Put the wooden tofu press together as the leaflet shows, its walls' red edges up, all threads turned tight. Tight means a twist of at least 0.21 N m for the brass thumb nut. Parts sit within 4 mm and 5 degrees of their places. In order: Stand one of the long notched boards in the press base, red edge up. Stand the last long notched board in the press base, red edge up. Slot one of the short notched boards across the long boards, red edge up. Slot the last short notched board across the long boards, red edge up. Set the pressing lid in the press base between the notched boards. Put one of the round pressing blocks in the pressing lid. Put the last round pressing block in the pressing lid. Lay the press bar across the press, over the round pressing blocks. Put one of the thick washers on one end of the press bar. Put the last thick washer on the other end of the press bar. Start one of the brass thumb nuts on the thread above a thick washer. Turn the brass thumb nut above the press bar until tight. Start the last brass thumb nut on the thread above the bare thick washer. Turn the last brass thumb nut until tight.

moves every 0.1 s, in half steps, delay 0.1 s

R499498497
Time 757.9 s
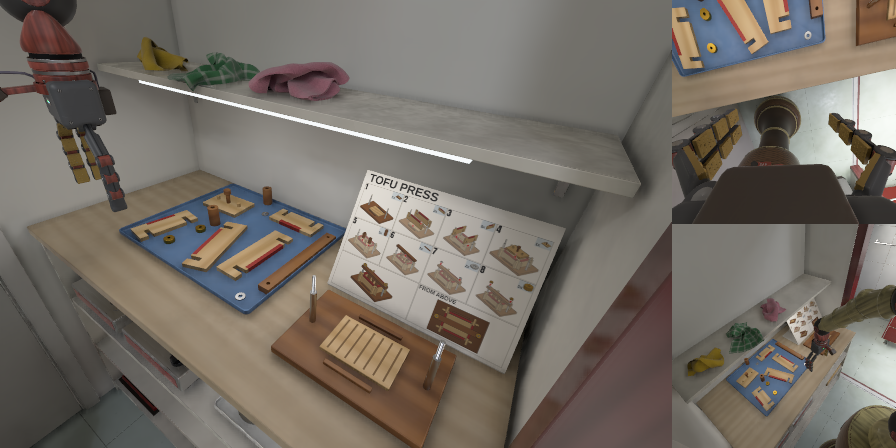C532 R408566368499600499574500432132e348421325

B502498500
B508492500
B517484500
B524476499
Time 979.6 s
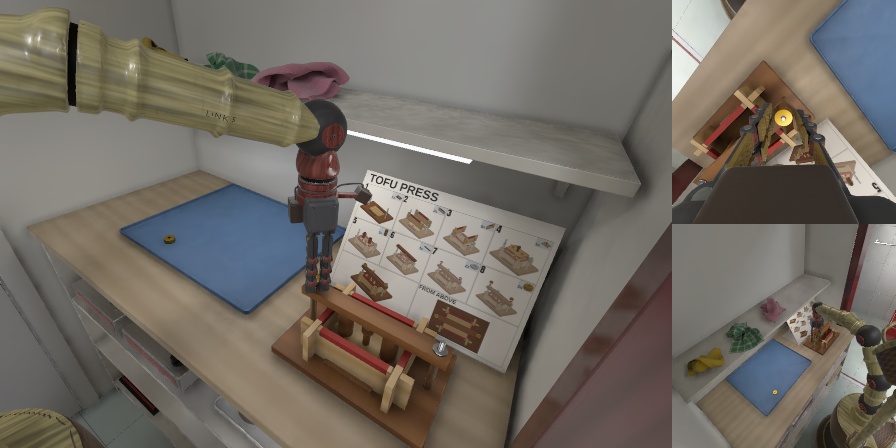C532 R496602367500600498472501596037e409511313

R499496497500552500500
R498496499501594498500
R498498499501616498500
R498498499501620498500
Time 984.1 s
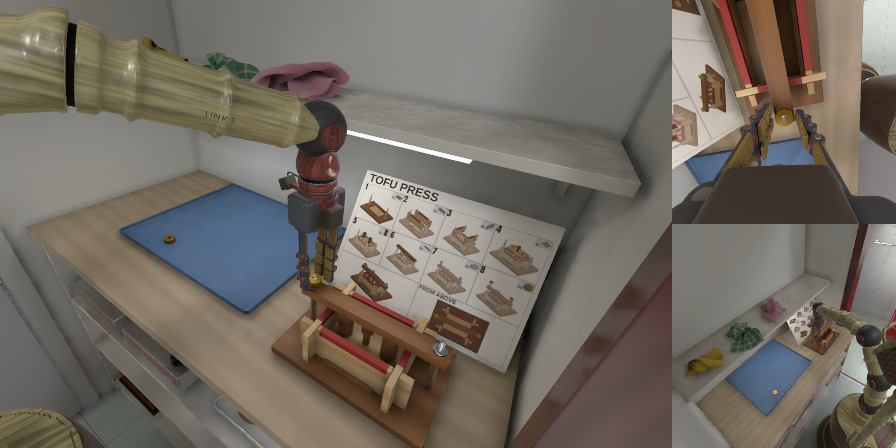C532 R497602367500600499442499419037e409511312

R498498499499378502500
R498498499497380501500
R500496500500380500500
R498496499500378500500
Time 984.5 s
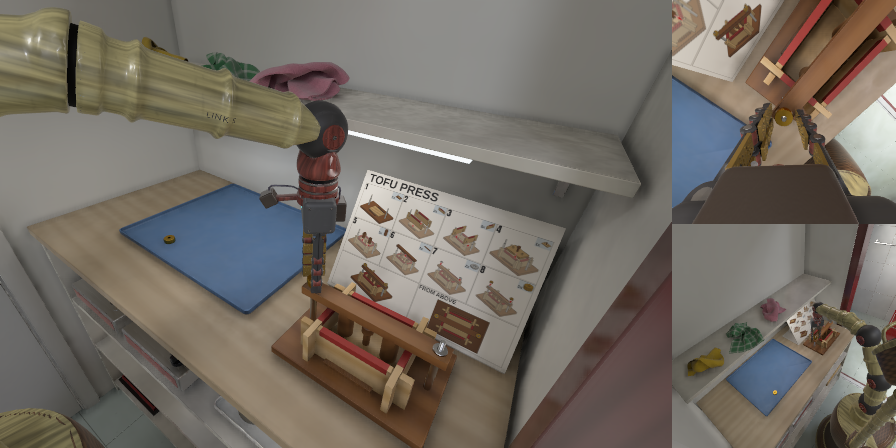C532 R497602367500600499526499403037e410511313

R498496499500378500500
R498498499500380500500
R498498499500380500500
R498498499500378500500
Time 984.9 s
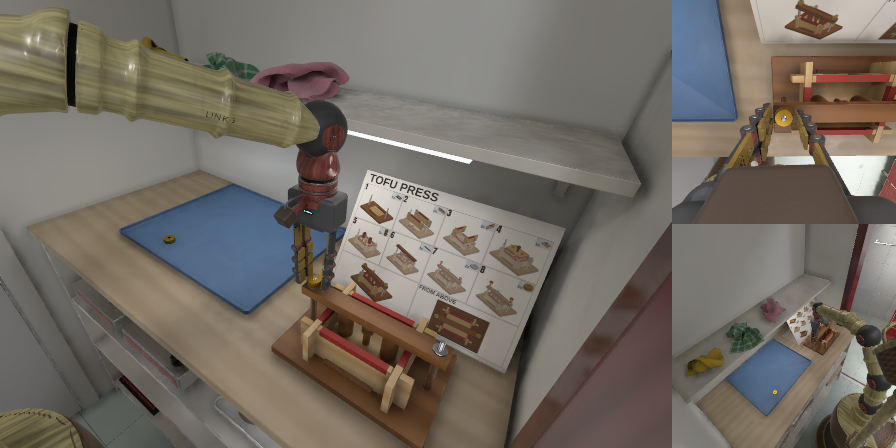C532 R497602367500600499591500459037e409511313

R498496499500378500500
R498496499500378500500
R496496499500380500500
R497498497498380499500
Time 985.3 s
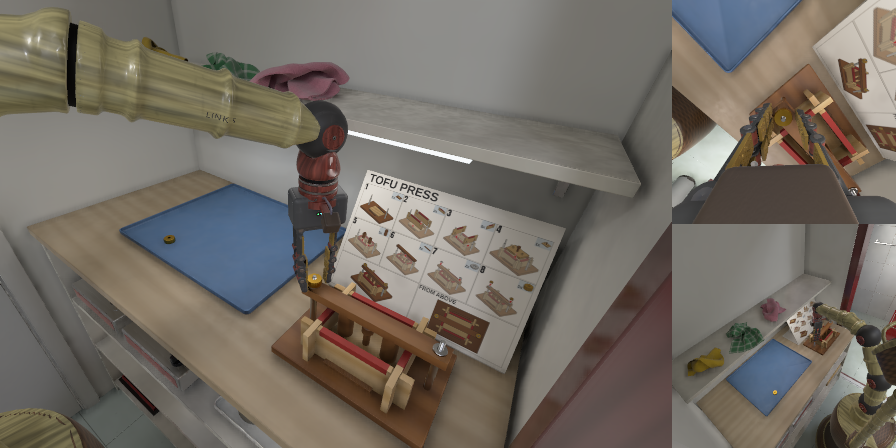C532 R497602367500600499589501545037e409511313

R497496497498378499500
R498496499499378502500
R498496499499380502500
R499498497500388500500
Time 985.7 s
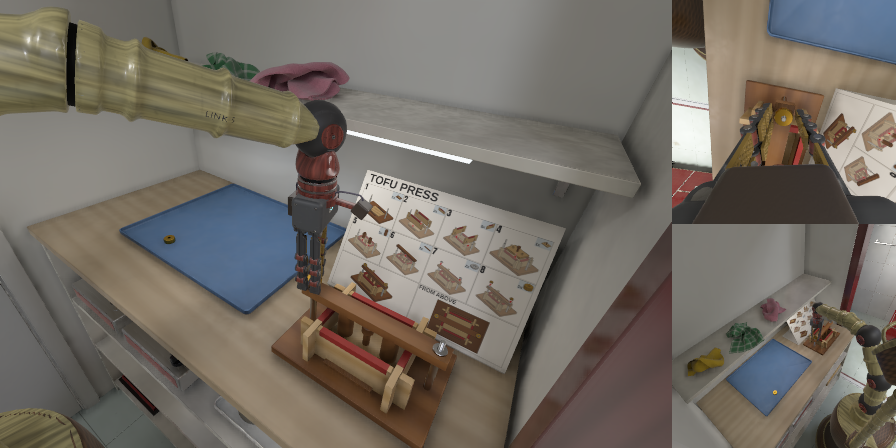C532 R496602367499600499522501597037e410511313

R497498497500428500500
R497496497500472500500
hold
hold
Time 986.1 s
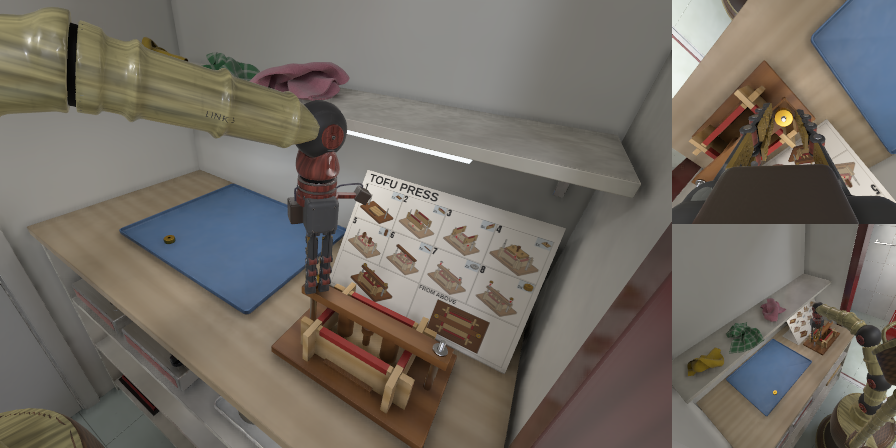C532 R496602367500600498469501595037e409511313

R498498499500504500486
R498498499500506500500
R499496497500506500500
R499496497500514500500
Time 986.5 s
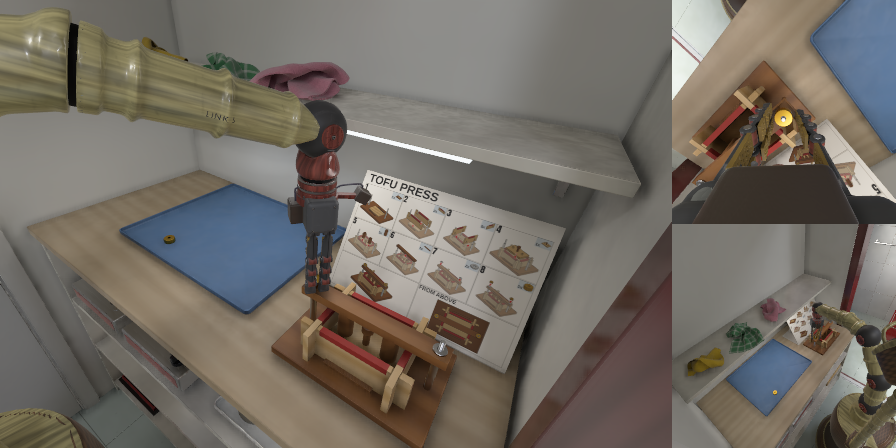C532 R496602367499600498471501596037e409511313

R498496499501554498500
R500498500501594498500
R500498500501614498500
R500498500502620501500
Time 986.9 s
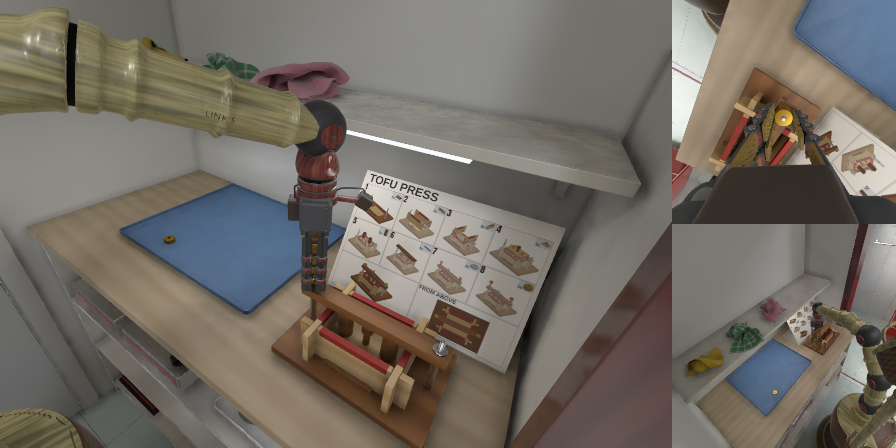C532 R496602367500600499507501600028e409511313

R500498500502620501494
R500498500501620498500
R500498500501620498500
R500498500501620498500
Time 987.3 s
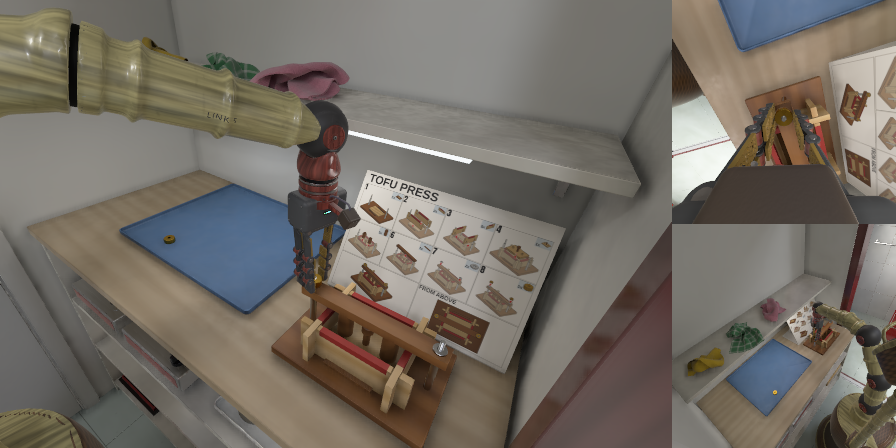C532 R496602367500600499587501550028e410511313

R501498498501620498500
R501498498501620498500
R501498498501620498500
R499498497501620498500
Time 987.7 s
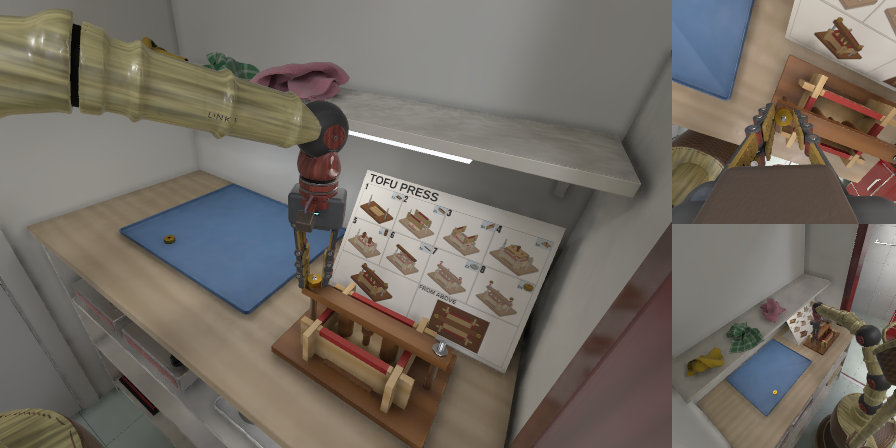C532 R497602367499600499597501476028e410511313

R499498497501620496500
R499498497501620496500
R499498497501620498500
R499498497500620500500
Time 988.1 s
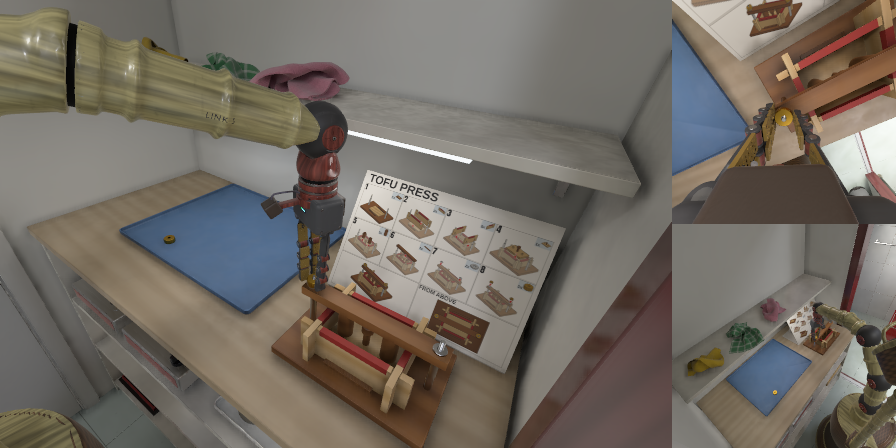C532 R497602367500600499544499410028e409511312

R499498497500620500500
R499498497500620500500
R498498499501620498500
R498498499501620498500
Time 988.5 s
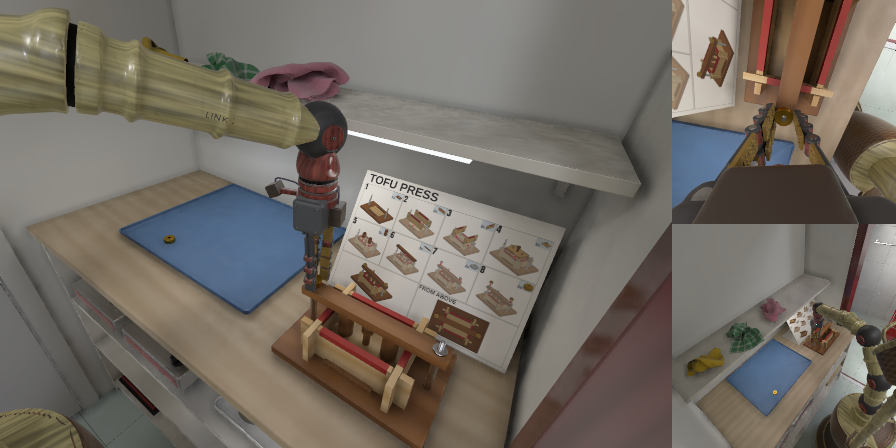C532 R497602367500600499459499409028e409511312

R498498499501620498500
R498498499500620500500
R498498499501618498500
R498498499501618498500
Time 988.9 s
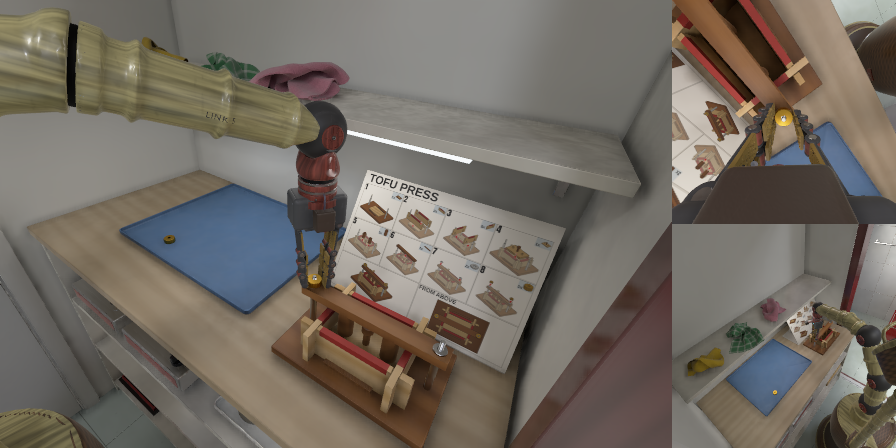C532 R496602367500600498404499473028e410511313

R498498499501620498500
R498498499501614498500
R498498499501580498500
R498498499501542498500
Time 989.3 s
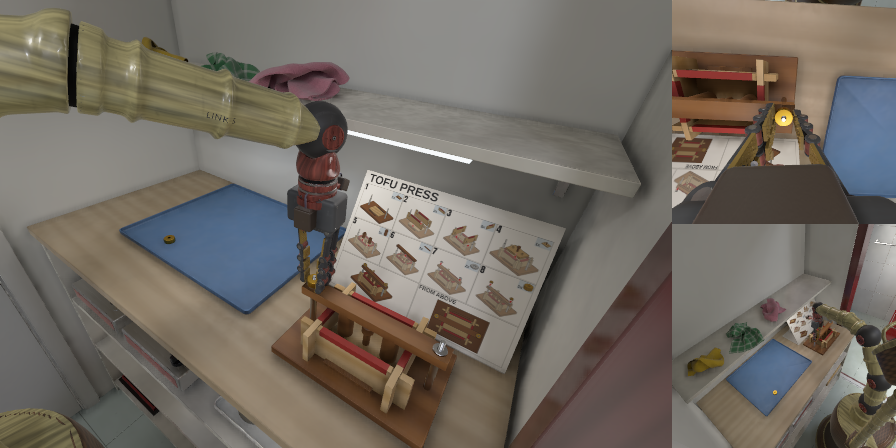C532 R496603367499600499416500554028e410511313

hold
R498498499500504500500
hold
hold
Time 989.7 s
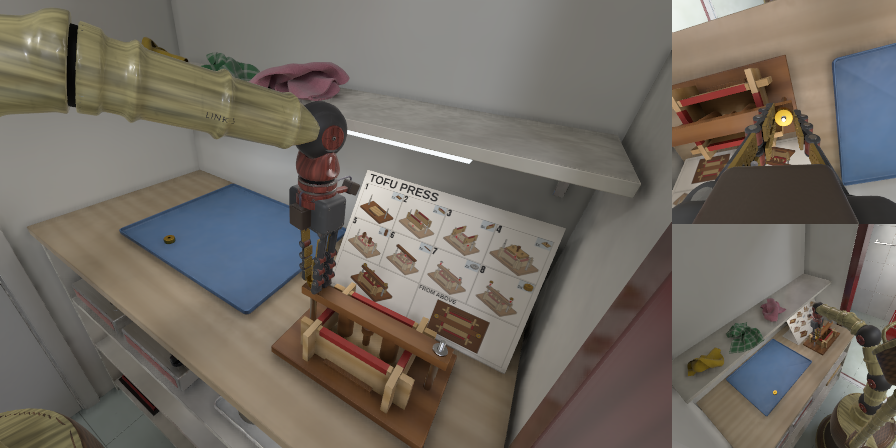C532 R496603367499600499428500569028e409511313

R498498499500496500510
R498498499500494500509
R498498499500492500500
R499496497500486500500
R499496497500446500500
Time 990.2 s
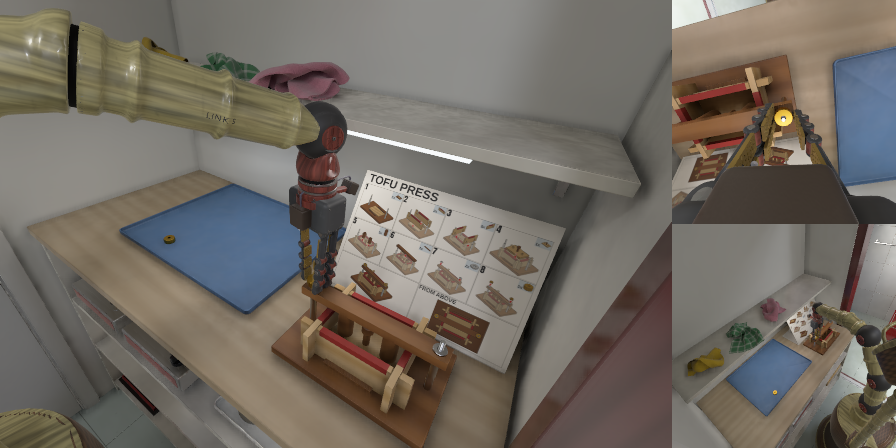C532 R496603367499600499425500567034e410511313

R499496497500404500500
R499496497500382500500
R499496497500378500500
R501496498500378500500
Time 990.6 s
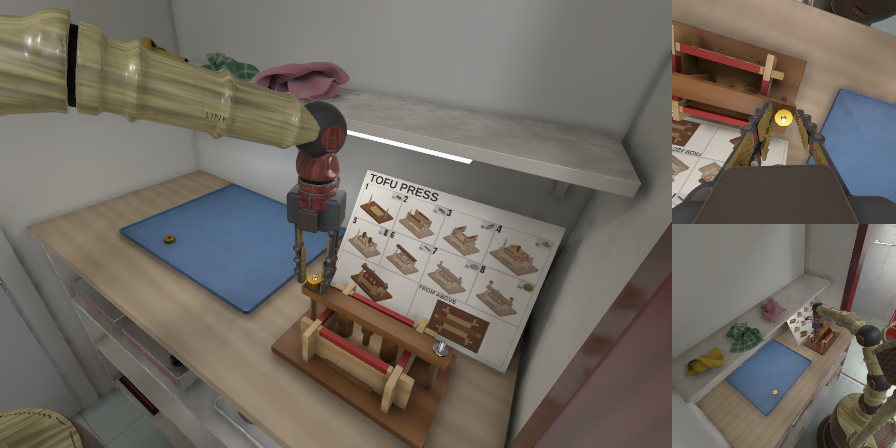C532 R496603367500600499401500514037e409511313

R501498498500378500500
R501498498500378500500
R498496499499376502500
R498496499499376502500
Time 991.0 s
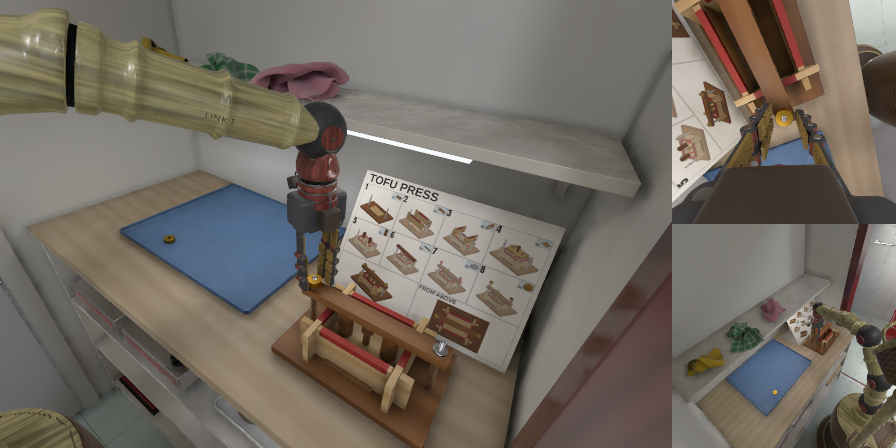C532 R497603367500600499427499432037e409511312

R498496499500378500500
R498498499500378500500
R498496499500378500500
R500498500500378500500
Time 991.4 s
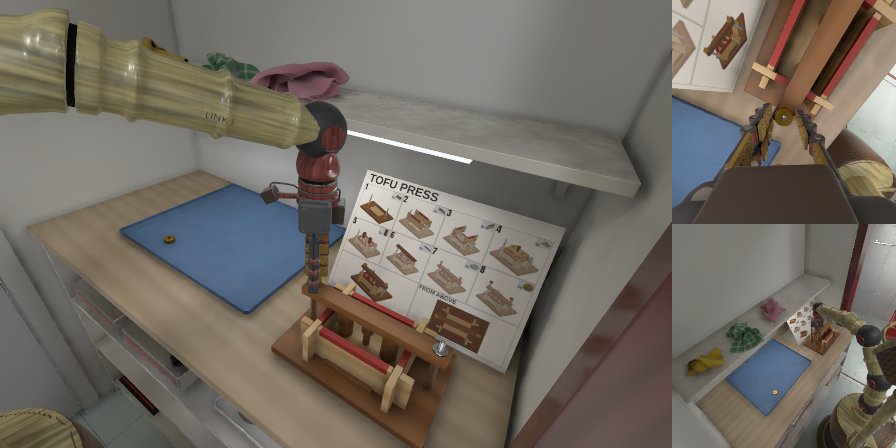C532 R497603367500600499507499400037e409511312

R500496500500378500500
R498496499500378500500
R498496499500378500500
R498498499498378499500
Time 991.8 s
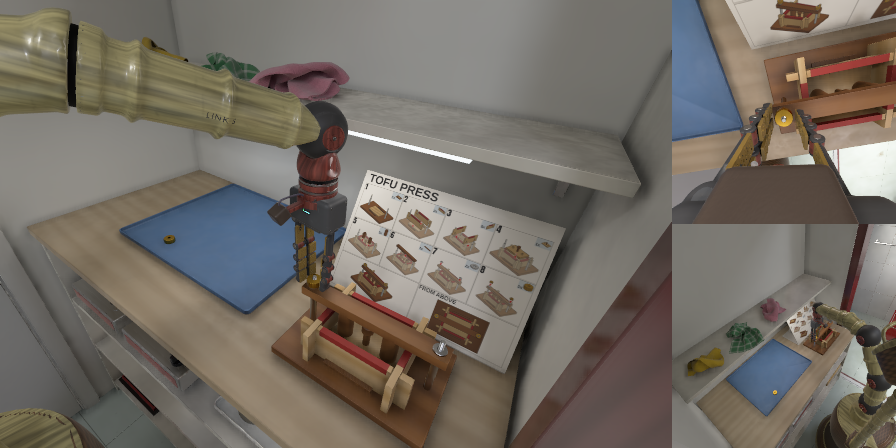C532 R497602367500600500588500452037e409511312

R498498499498386499500
R498498499500426500500
hold
R499496497500496500500
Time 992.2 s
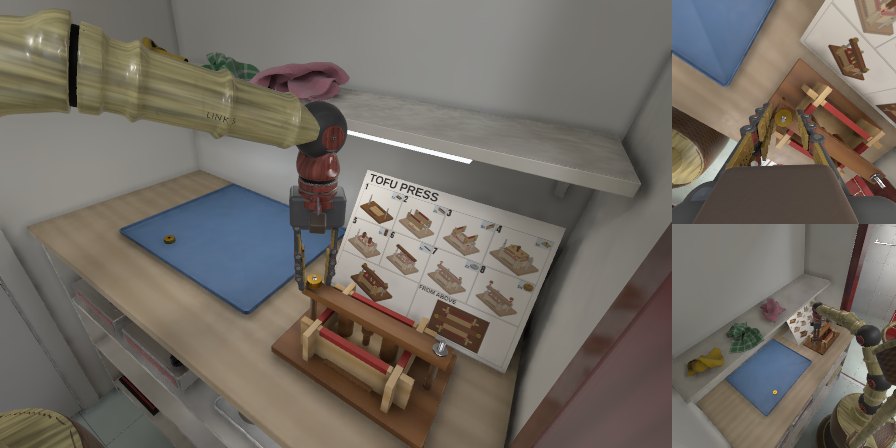C532 R497603367500600499599500516037e410511313

hold
R498496499500500500486
R498498499500504500500
R499498497500506500500
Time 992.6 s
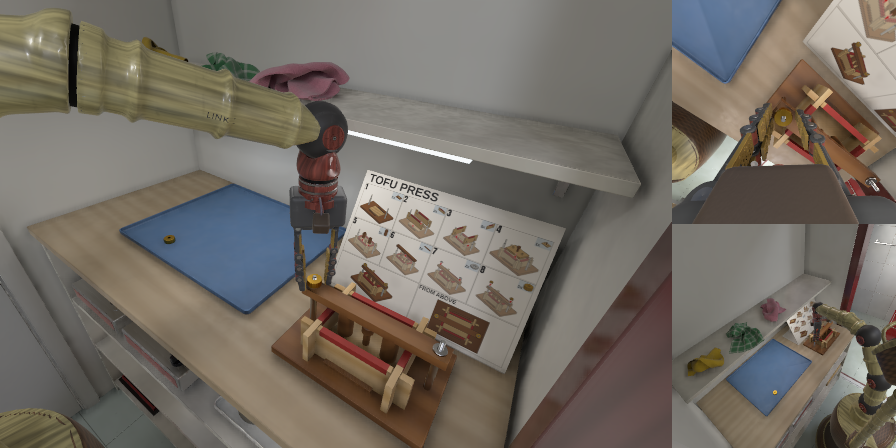C532 R497602367500600499599500516037e410511313

R499498497500506500500
R499496497500514500500
R498496499500554500500
R498496499501594498500
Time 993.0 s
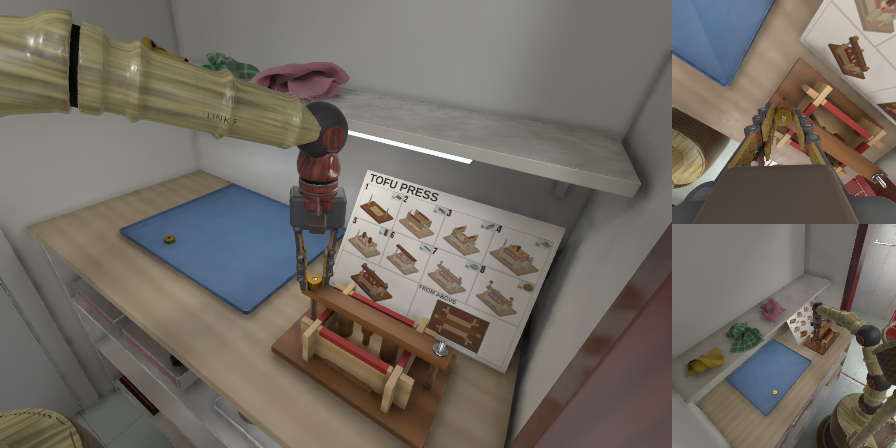C532 R497603367499600499600501506029e410511313

R500496500501616498500
R501496498501620498494
R499496497501620498500
R499496497501620498500
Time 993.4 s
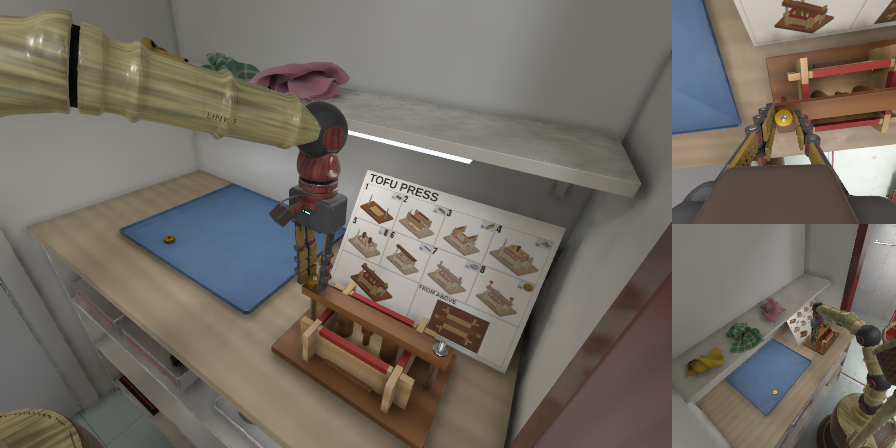C532 R497603367500600499572499430028e410511313

R499496497501622498500
R499496497501622498500
R499496497501620498500
R499496497501620498500
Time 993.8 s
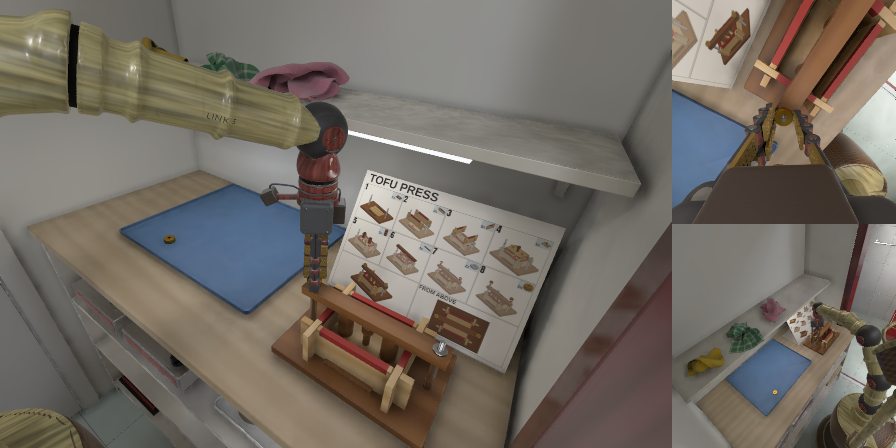C532 R497603367500600499492499400028e410511313

R498496499501620498500
R498496499501620498500
R498496499501620498500
R498496499501622498500
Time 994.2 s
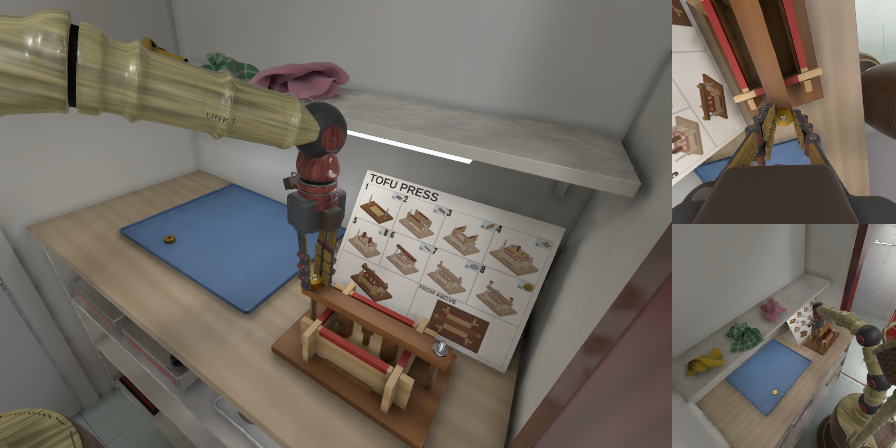C532 R496603367500600499419499442028e409511313

R499496497501622498500
R499496497501622498500
R499496497501622498500
R497498497500616500500
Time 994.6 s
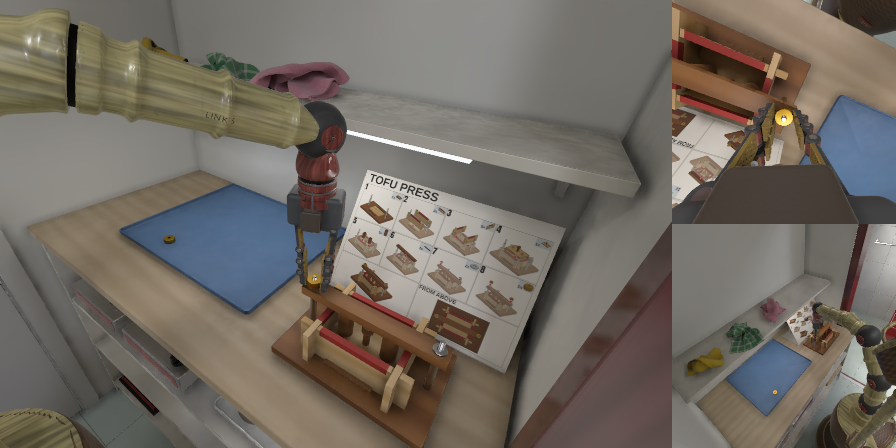C532 R496603367500600499403500525029e409511313

R499498497500580500500
R499498497500542500500
R496498499500516500500
R498498499500506500500
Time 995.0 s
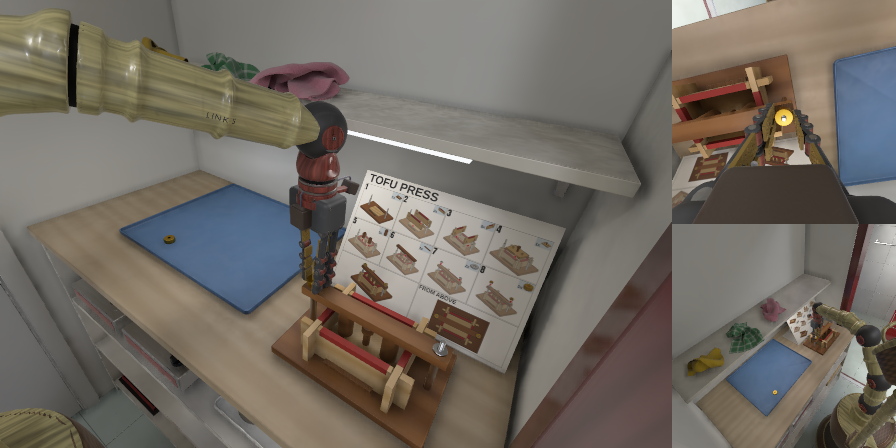C532 R496603367500600499427501568028e409511313

hold
hold
R499498497500504500500
R499498497500508500500
hold
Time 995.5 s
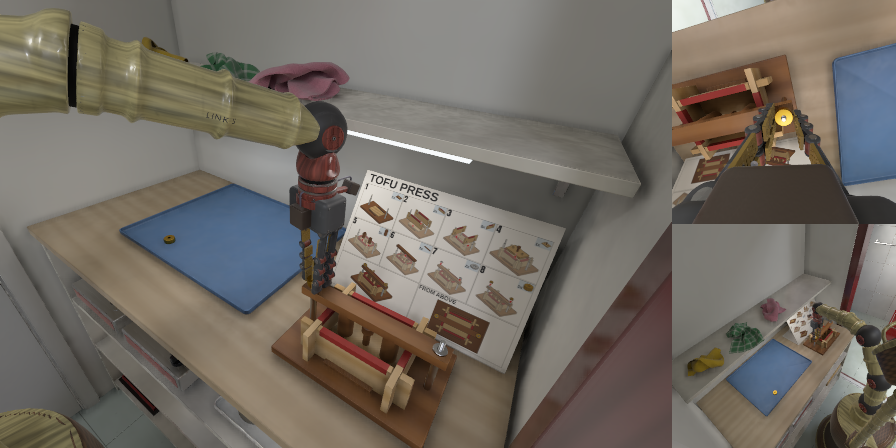C532 R496603367500600499428501569028e410511313

R499498497500504500500
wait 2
R499498497500502500510
R499498497500502500509
hold
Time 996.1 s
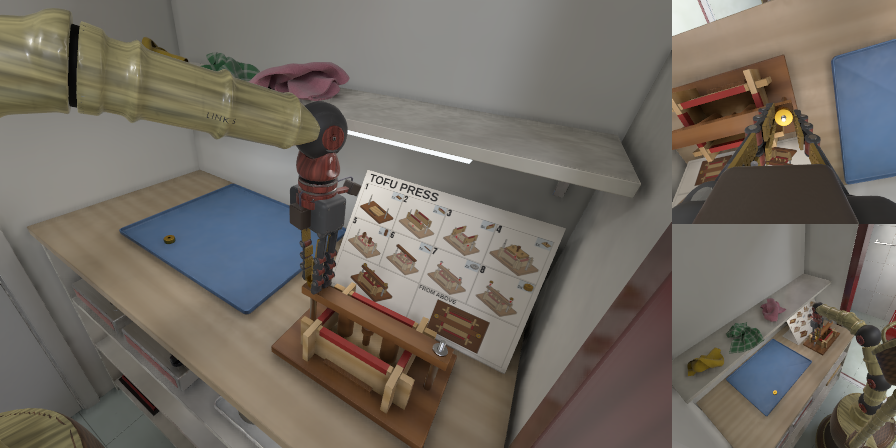C532 R496603367499600499430501571028e410511313

hold
hold
R498496499
R498496499500474500500
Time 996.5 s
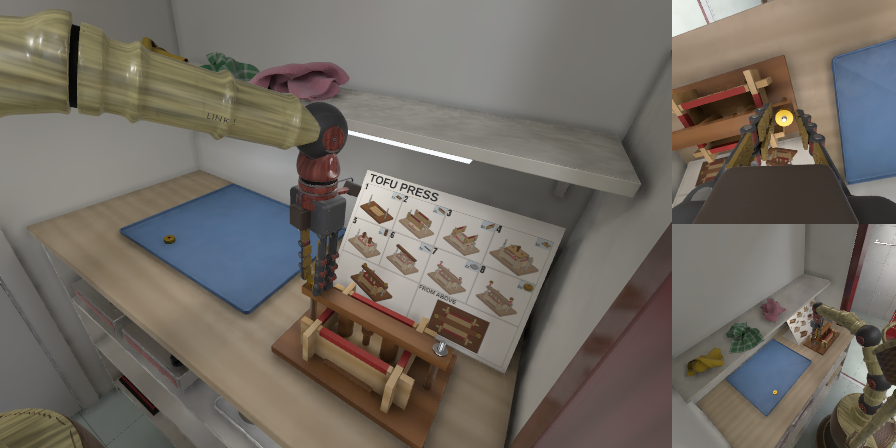C532 R496603367499600499430501572037e410511313

R498496499500430500500
R499496497500398500500
R499496497500388500500
R499496497500410500500
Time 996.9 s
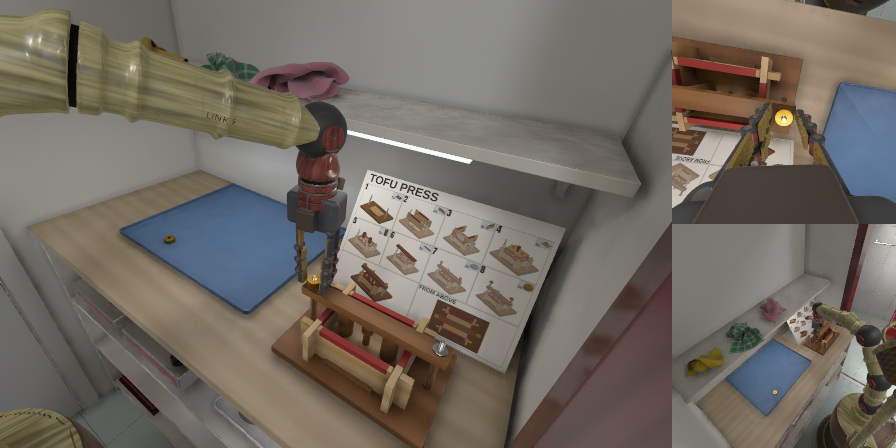C532 R496603367500600498404500526037e409511313

R498496499500454500500
hold
hold
R499498497
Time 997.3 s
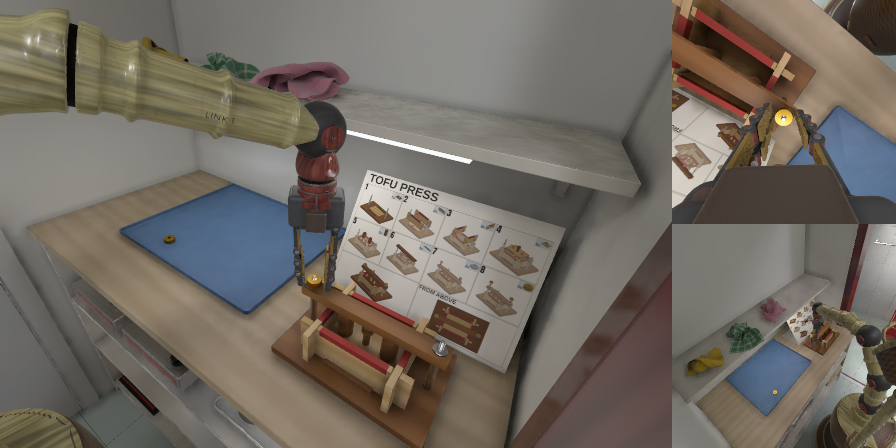C532 R496603367500600498400500496037e409511313

hold
hold
hold
R499498497
hold
hold
hold
R498496499500500500463
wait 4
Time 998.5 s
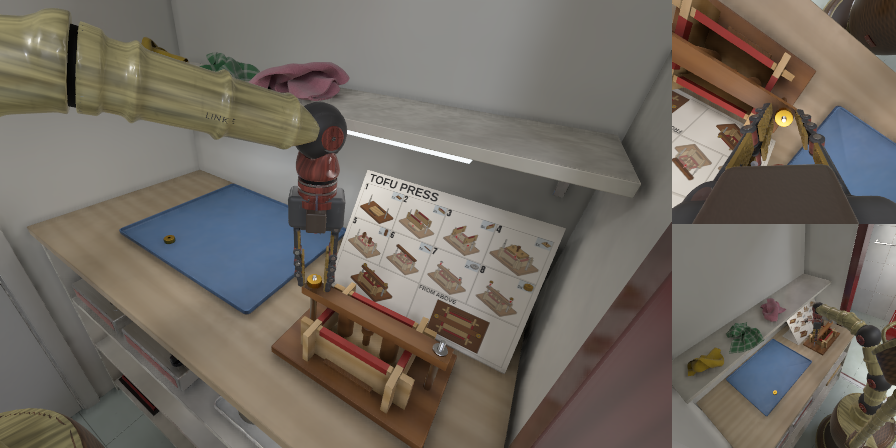C532 R496603367500600498400500496035e409511313

hold
hold
hold
hold
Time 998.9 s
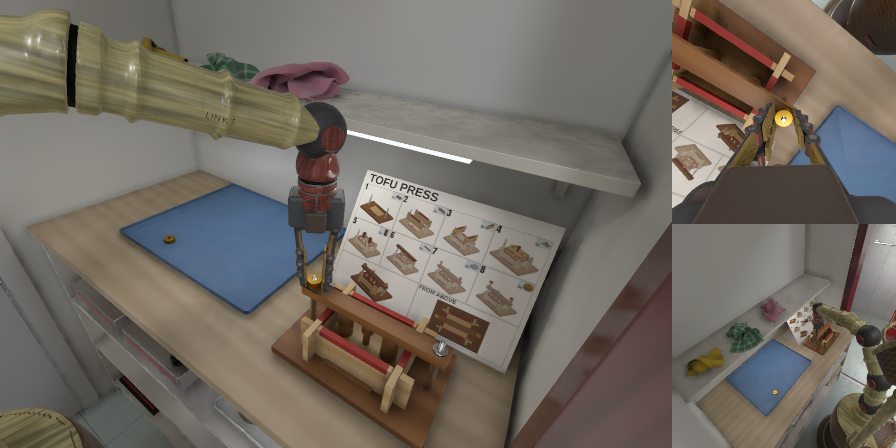C532 R496603367500600498400500496028e409511313

hold
R499498497500510500500
R499498497500530500500
R499498497500548500500
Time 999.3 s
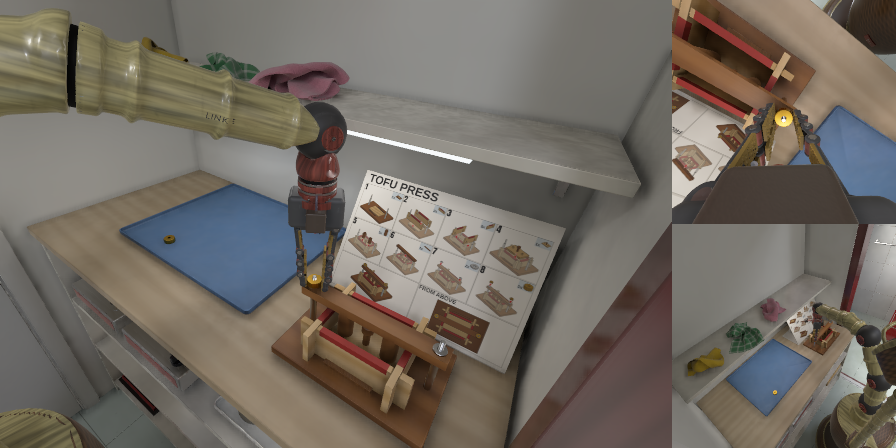C532 R496603367500600498400500499028e409511313

R499498496500556500500
R497498495500548500500
R497498495500536500500
R497498495500524500500
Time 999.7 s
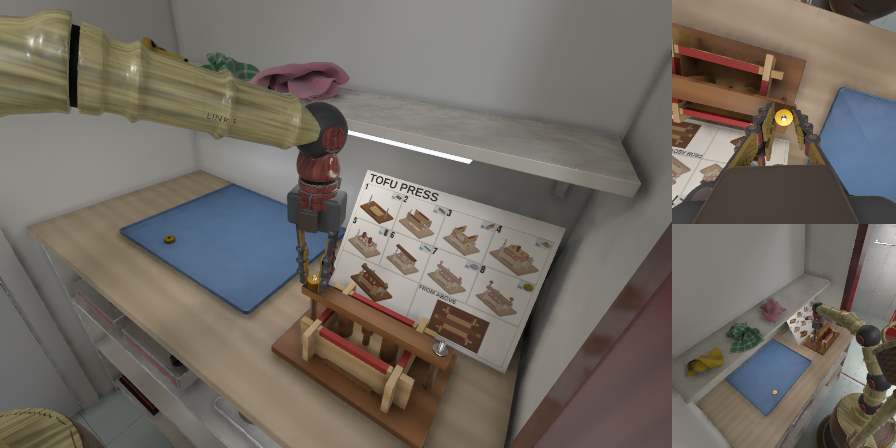C532 R496603367499600499406500533028e409511312

hold
hold
R499498497498502499512
hold
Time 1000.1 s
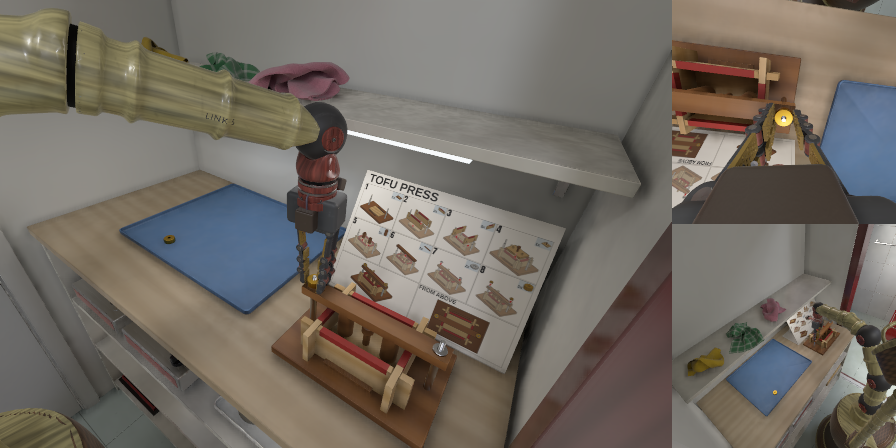C532 R496603367499600499408500539027e409511312

hold
hold
hold
hold
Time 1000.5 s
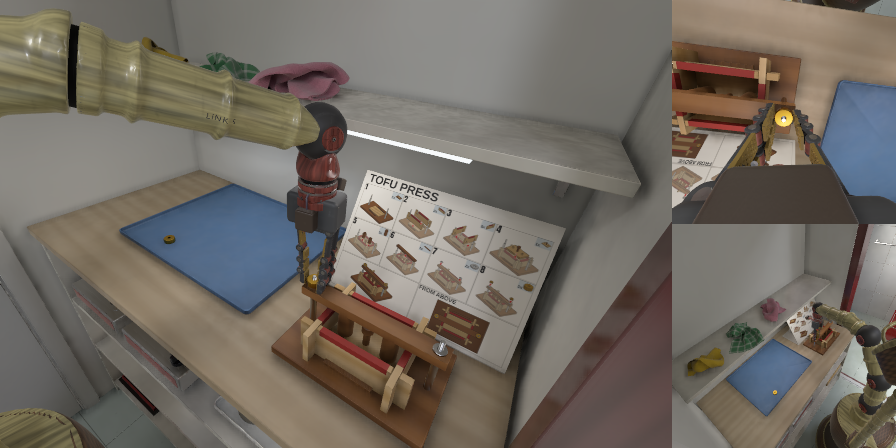C532 R496603367499600498408500540030e409511313

hold
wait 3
R499496497
hold
R498494499
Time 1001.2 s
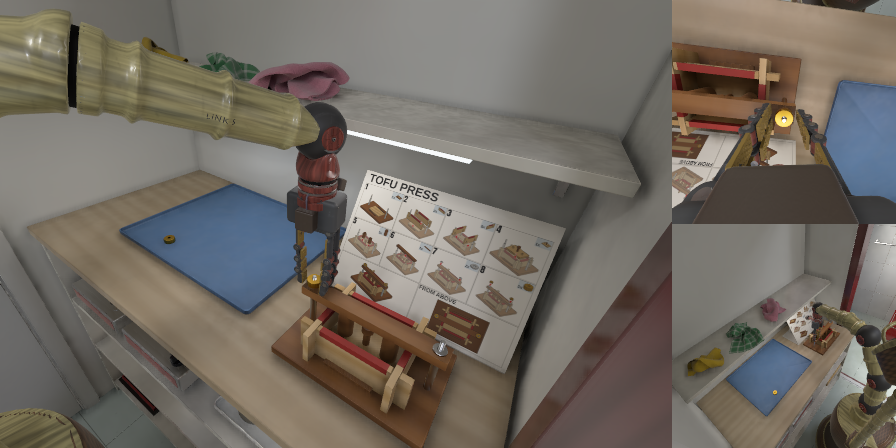C532 R496603367500600498408500540040e409511313

R498488499
R498478499
R499468497
R494460500500498500500
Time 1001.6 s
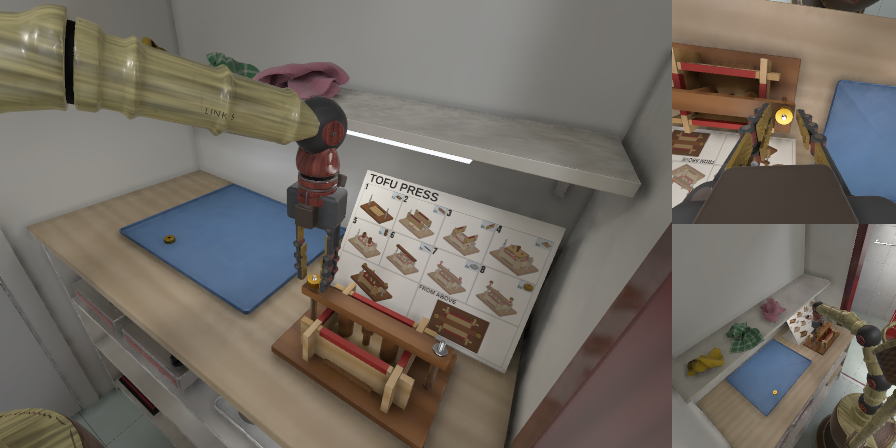C532 R496600367500600498408500540040e409511312

R477462513500486500500
R451472528500472500500
R419490547500452500500
R395504563502436501500
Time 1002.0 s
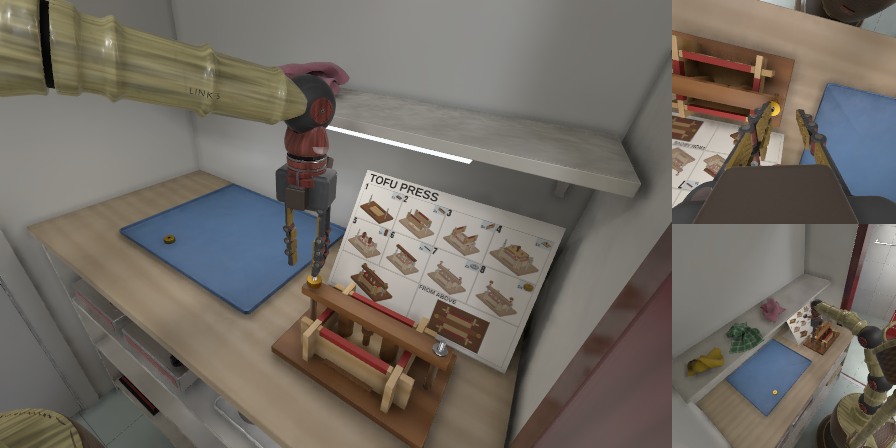C532 R490594371500600498404501527040e406509312

R384520572501428503500
R384530572499428502500
R386536572499428502500
R387538570501428503500
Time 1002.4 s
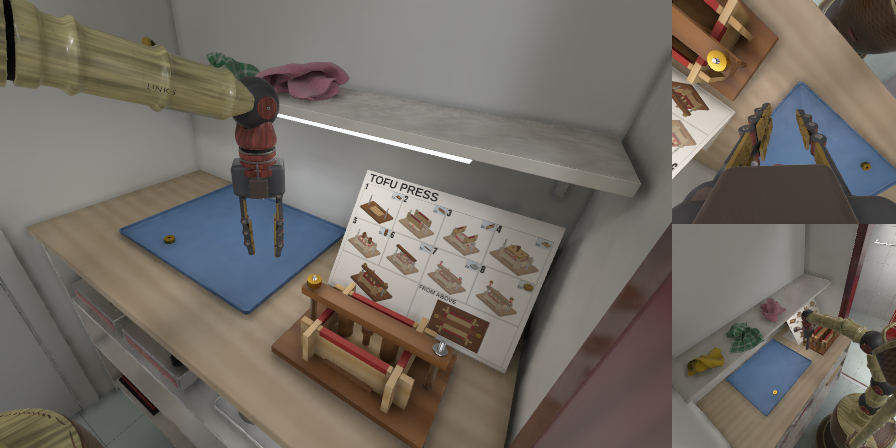C532 R466599386501600498403500475040e396507312

R387536570501428503500
R385536568501430503500
R385536568501430503500
R387536570503428503500
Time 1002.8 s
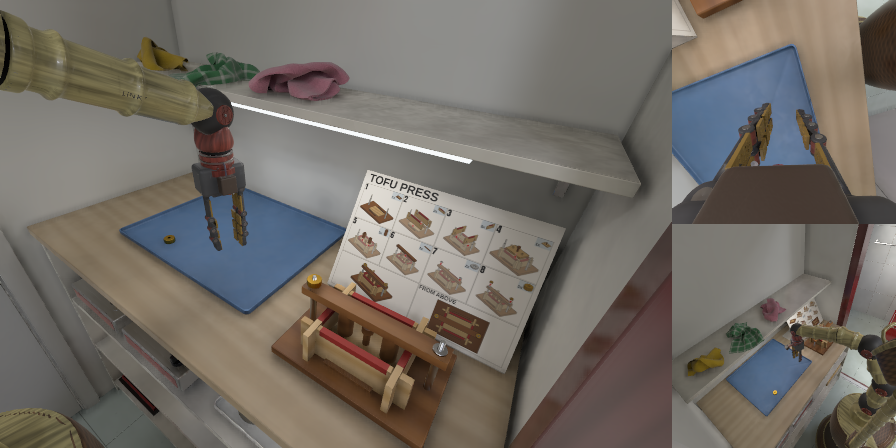C532 R439608403501600498433499426040e389508317

R387534570503428503500
R387536570501428503500
R387536570501428503500
R387536570501428504500
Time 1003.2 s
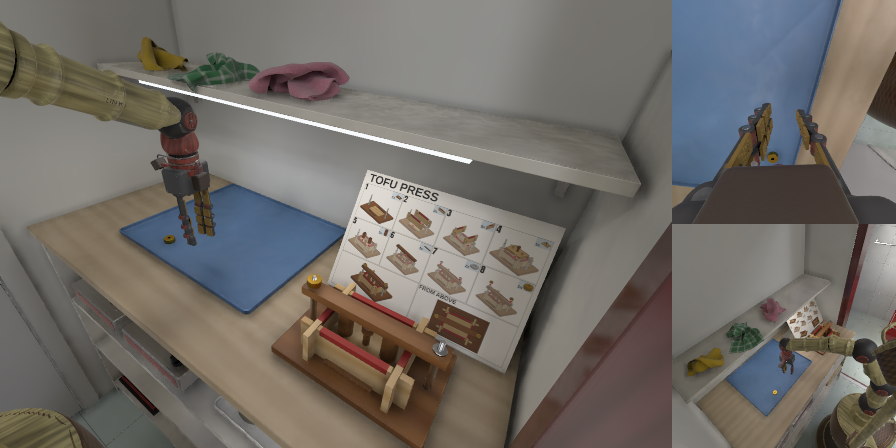C532 R415616419501600498480499402040e385510325

R387536568501430504500
R392536568503432503500
R411528555503444503500
R437518538501460503500
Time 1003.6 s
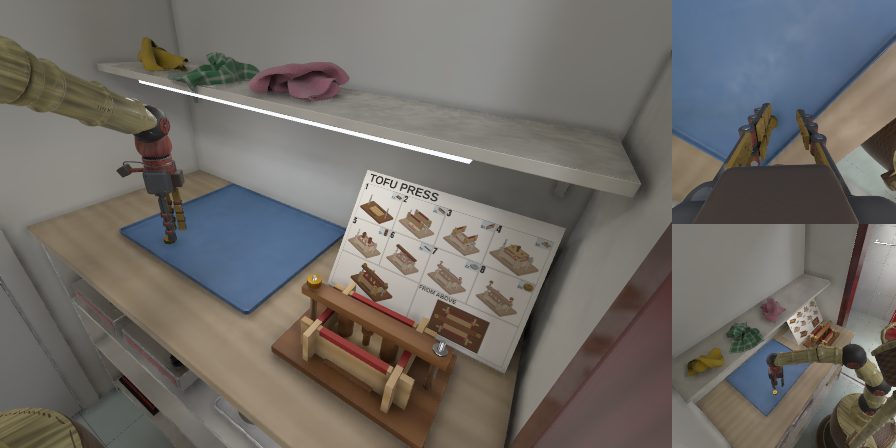C532 R395623431501600498523498403040e381514334

R469506517501480503500
hold
R501496498
R501498498502500501500
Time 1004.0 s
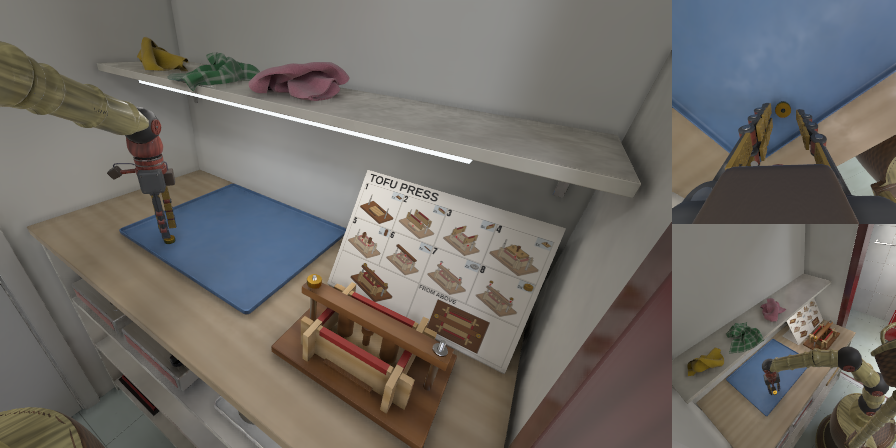C532 R389625435500600498536499407040e379516339

hold
hold
hold
hold
R503494497
